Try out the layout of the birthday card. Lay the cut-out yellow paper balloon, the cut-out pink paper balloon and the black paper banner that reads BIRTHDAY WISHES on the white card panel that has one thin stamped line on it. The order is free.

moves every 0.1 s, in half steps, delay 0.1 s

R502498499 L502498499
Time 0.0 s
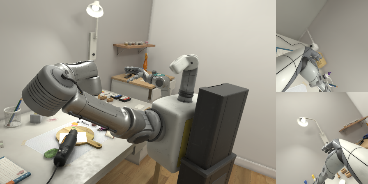C517 R489580599403523490481459589104t509490633i525612635m507613635r489613631e572661578 L404576480435524572572490568104t509510633i525388635m507387635r489387631e448545380

R502496499 L502494499
R502488500e500490500 L502488499e496494501
R504478501e500480498 L504478499e493484502
R504468499e502470499 L504468499e493474502
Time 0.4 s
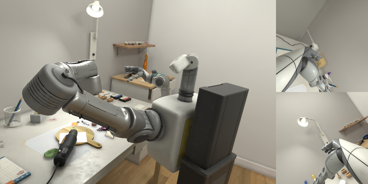C517 R489579599403523490481459589104t509490633i525612635m507613635r489613631e572661578 L404574480435524572572490568104t509510633i525388635m507387635r489387631e448544380

R504460499e500462500 L502458499e496466501
R502450499e497454503 L502448499e500458500
R502444500e496448507 L502444499e500454500
R504448501e499450506 L502446499e498456500
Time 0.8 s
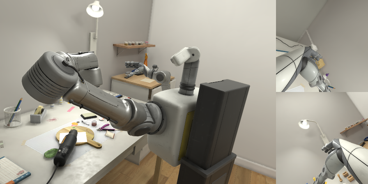C517 R489570599403523490481459589104t509490633i525612635m507613635r489613631e571653578 L404566480435524572572490568104t509510633i525388635m507387635r489387631e448536380

R504454501e500456500 L502452499e496460501
R502456499e500458498 L502454499e496460501
R502454499e500458498 L502454499e495460503
R504454499e500456500 L502454499e495460503
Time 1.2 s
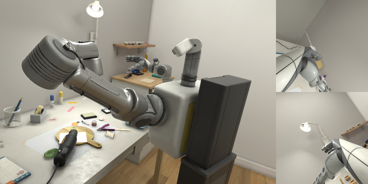C517 R489560599403523490481459589104t509490633i525612635m507613635r489613631e571643579 L404556480435524572572490568104t509510633i525388635m507387635r489387631e449527380

R504456499e500458498 L504456499e493462502
R502454499e500458500 L504454499e496462501
R502456500e500458498 L502456499e496462501
R504454501e500458500 L502454499e496460501
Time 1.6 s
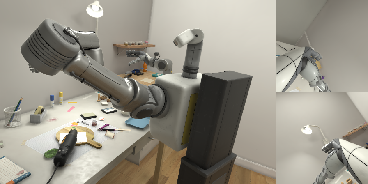C517 R489551599403523490481459589104t509490633i525612635m507613635r489613631e571634579 L404547480435524572572490568104t509510633i525388635m507387635r489387631e449518380

R504456499e500460498 L502456499e493462502
R502456499e500458498 L502454499e496462501
R502456499e500458498 L502454499e496460501
R504454501e500456500 L504454499e496460501
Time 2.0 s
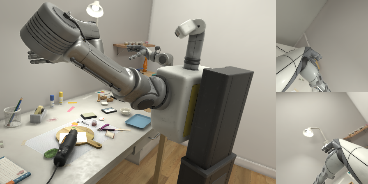C517 R489542599403523490481459589104t509490633i525612635m507613635r489613631e571625579 L404538480435524572573490568104t509510633i525388635m507387635r489387631e449509380

R504456499e500458500 L505454497e495462503
R504458499e500460498 L504456499e494464501
R502458499e500460498 L502456499e493462502
R502454500e500458498 L502456499e493462502
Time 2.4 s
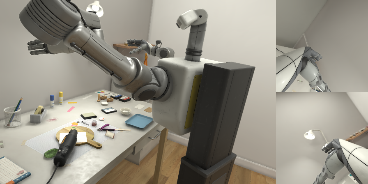C517 R489532599403523490481459589104t509490633i525612635m507613635r489613631e571614579 L404528480435524572572490568104t509510633i525388635m507387635r489387631e449498380

R502454500e500456498 L502454499e496460501
R504456499e500458498 L504454499e493460502
R504462499e503464495 L504460499e491464502
R504470499e505470489 L502470499e487470503
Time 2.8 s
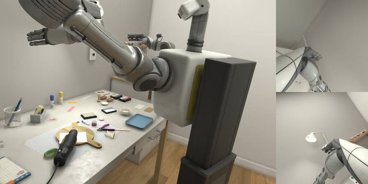C517 R489523599403523490481459589104t509490633i525612635m507613635r489613631e571605579 L404519480435524572572490568104t509510633i525388635m507387635r489387631e449489380

R504482501e504482493 L502480499e489484503
Re503492497 Le493496502
R502496500
hold
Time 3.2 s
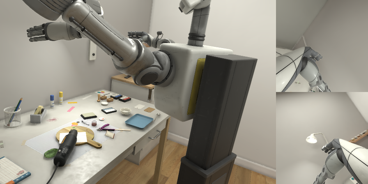C517 R489522599403523490481459589104t509490633i525612635m507613635r489613631e572603578 L404517480435524572572490568104t509510633i525388635m507387635r489387631e448486380

R504496499
hold
hold
Ri498500500m499491500r500498500
Ri496500500m498468493r499474500
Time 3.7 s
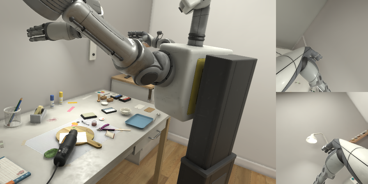C517 R489521599403523490481459589104t509490633i525612635m507612635r489613631e572603578 L404517480435524572572490568104t509510633i525388635m507387635r489387631e448486380

Ri493500500m499444471r499442481
Ri493500499m501448453r500437454
Rm502469454r501460446
Rr502486463
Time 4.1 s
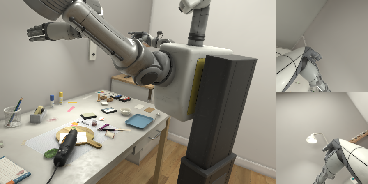C517 R489521599403523490481459589075t509490633i517610635m506552598r488548600e572603578 L404517480435524572572490568104t509510633i525388635m507387635r489387631e448486380

hold
Rm500499497r501499493
Rr500501495
R503498497500498502500
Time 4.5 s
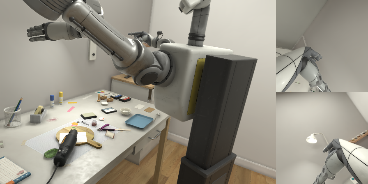C517 R489521599403523490481459589072t509490633i516608636m507547581r490543574e572603578 L404517480435524572572490568104t509510633i525388635m507387635r489387631e448486380

R500496490500496502500
R498494481497490503500e505496505
R495490472495484505500e512494511
R495490464494480507500e515492514
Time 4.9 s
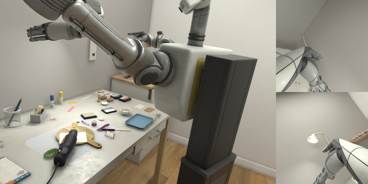C517 R489521597403522486478460589071t509490633i516608636m507547580r489544571e572603578 L404517480435524572572490568104t509510633i525388635m507387635r489387631e448486380

R494488455492476506500e515492514
R495488445488470507500e519490517
R496486439484466508500e522488518
R502488435480462507500e526488521
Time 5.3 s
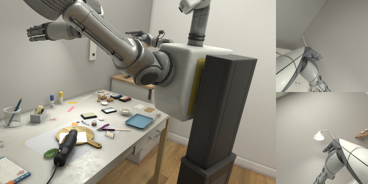C517 R486518586407515466463465586071t509490633i516608636m507547580r489544571e576600582 L404517480435524572572490568104t509510633i525388635m507387635r489387631e448486380

R507486432476458506500e528486521
R511484431468454506500e531484524
R517480432462450505500e533482525
R524476438452448503500e535480525
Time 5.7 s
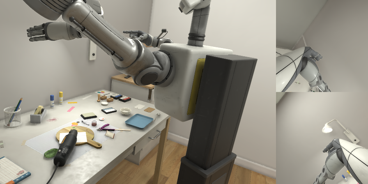C517 R488515571421502439440479577071t509490633i516608636m507547580r489544571e582597587 L404517480435524572572490568104t509510633i525388635m507387635r489387631e448486380

R527468447442448502500e536478523
R530456462428448501500e534478523
R529436482409446502500e526480519
R524416510389446508500e512486511
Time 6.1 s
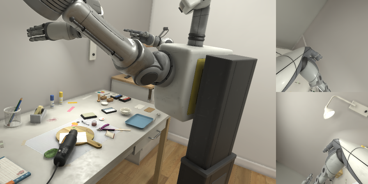C517 R493508561444475421418504557071t509490633i516608636m507547580r489544571e588593591 L404517480435524572572490568104t509510633i525388635m507387635r489387631e448486380

R515406539378452511500e491496502
R508410560376456517500e471506493
R507420574375458521500
R506440586374458525500
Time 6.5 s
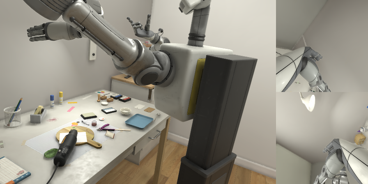C517 R497485570475412460403525505071t509490633i516608636m507547580r489544571e586591592 L404517480435524572572490568104t509510633i525388635m507387635r489387631e448486380

R504462592375456529500
R502486593376454533500e436520468
R496510592377452538500e438516468
R489536586376452542500e440512469
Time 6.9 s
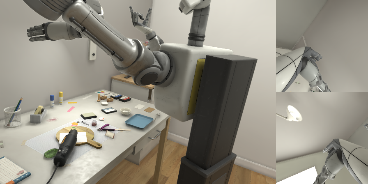C517 R498479592494408538407491464071t509490633i516608636m507547580r489544571e575594587 L404517480435524572572490568104t509510633i525388635m507387635r489387631e448486380

R481560576378454544500e438510468
R475580560381456547500e438510466
R465596543383460549500e438506466
R454610522383462549500e440502467
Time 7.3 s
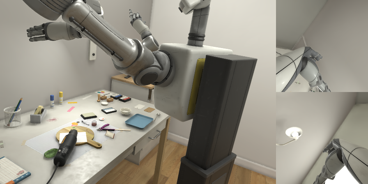C517 R494491608493456589428441465071t509490633i516608636m507547580r489544571e566595583 L404517480435524572572490568104t509510633i525388635m507387635r489387631e448486380

R430626493382464545500e440494469
R392642455380460534500e438484476
R356648415389454514500e443470490
R345640392409452492500e453460505
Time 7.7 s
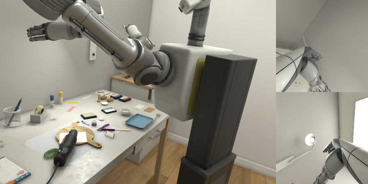C517 R477520608469529590455412513071t509490633i516608636m507547580r489544571e555595577 L404517480435524572572490568104t509510633i525388635m507387635r489387631e448486380

R359630387432452477500e465454516
R385628391446456468500e478454523 L504498499
R411628400453460466500e485454527
R436628410456466462500e489454526
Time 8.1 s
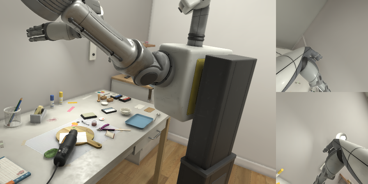C517 R445554581454576546433436539071t509490633i516608636m507547580r489544571e547584580 L404517480435524572572490568104t509510633i525388635m507387635r489387631e448486380

R459626422458474461500e490456524
R479620433462482462500e492458523
R495616443464488462500e493460521
R509606455466492463500e493462519
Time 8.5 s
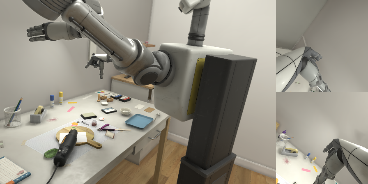C517 R438580565472595517414468540071t509490633i516608636m507547580r489544571e545576585 L404517480435524572572490568104t509510633i525388635m507387635r489387631e448486380

R519596464470498464500e494464517
R525584473473502467500e494468515
R528572480477504470500e495470513
R530562485478506472500e495474511
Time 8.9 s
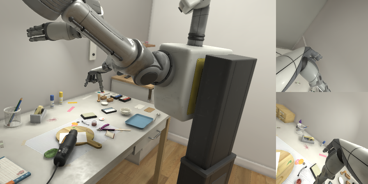C517 R442601557497600497410498543071t509490633i516608636m507547580r489544571e545570588 L404517480435524572572490568104t509510633i525388635m507387635r489387631e448486380

R529550491483508475500e496474509
R527540492486506480500e496478507
R522530495489506485500e497484505
R519524497493506488500e497488503
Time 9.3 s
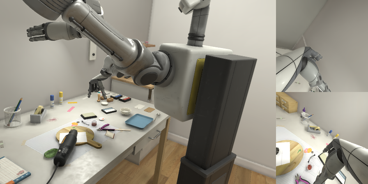C517 R447610555512598487413516546071t509490633i516608636m507547580r489544571e544566590 L404517480435524572572490568104t509510633i525388635m507387635r489387631e448486380

R515514499494504492500e498492501
R508506500497502495500
hold
hold
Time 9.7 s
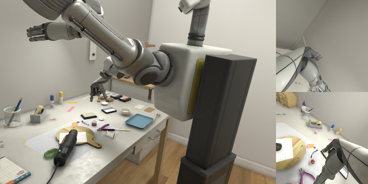C517 R450614555518597482416525548071t509490633i516608636m507547580r489544571e544565590 L404517480435524572572490568104t509510633i525388635m507387635r489387631e448486380

hold
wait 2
R504496499
R506496499
hold
